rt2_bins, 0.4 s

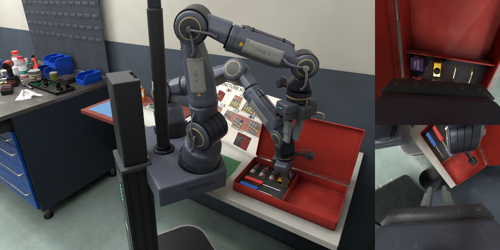R 251 -389 328, 1 0 -100, 100 -5 1, 24. L 380 -278 46, 22 0 -98, -84 -51 -19, 21. Base. Camera -328 -930 741, 36 82 -45, 91 -41 -2

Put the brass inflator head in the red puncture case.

0 128 128 128 128 128 128 200 127 129 124 128 149 126 255 128 128 128
